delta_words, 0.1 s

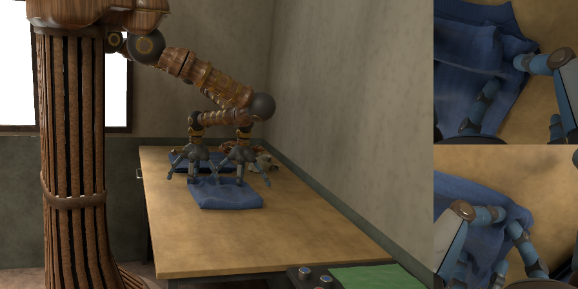R -63 652 1755, 0 100 0, 20 0 98, 4, tips 0 -13 176, 115 0 177, 0 11 175, -116 0 177. L 152 653 1779, 0 100 0, 19 0 98, 34, tips 0 28 178, 132 0 168, 0 -25 177, -132 0 168. Base. Camera 1484, 2 26 97, 100 -7 0

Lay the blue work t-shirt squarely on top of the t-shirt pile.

R down 1 tipaway 0 close 4t500504498i501500500m500493496r500500500 L right 0 open 28t500513501i513500491m500485502r488500490 B500500500
